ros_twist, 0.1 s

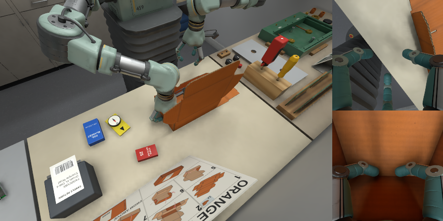R 519 -174 -1, 1 1 -100, 86 -50 0, 36, tips 0 -26 129, 21 12 129, -24 14 132. L 357 69 92, 0 0 -100, 100 0 0, 65, tips 0 41 143, 35 -20 142, -35 -20 143. Base. Camera 808 -365 578, -46 30 -84, 54 84 1

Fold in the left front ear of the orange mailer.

right_twist: {linear: {x: 0.004, y: 0.002, z: -0.003}, angular: {x: 0.00, y: 0.00, z: 0.00}}
right_gripper: {position: 0.019}
right_thumb: {thumb_x: 0.000, thumb_y: 0.040, thumb_z: -0.025}
right_index: {index_x: -0.021, index_y: -0.008, index_z: -0.013}
right_middle: {middle_x: 0.017, middle_y: -0.014, middle_z: -0.015}
left_twist: {linear: {x: 0.005, y: 0.002, z: -0.002}, angular: {x: 0.00, y: 0.00, z: 0.00}}
left_gripper: {position: 0.065}
left_thumb: {thumb_x: 0.000, thumb_y: 0.000, thumb_z: 0.000}
left_index: {index_x: 0.000, index_y: 0.000, index_z: 0.000}
left_middle: {middle_x: 0.000, middle_y: 0.000, middle_z: 0.000}
cmd_vel: {linear: {x: 0.000, y: 0.000}, angular: {z: 0.00}}
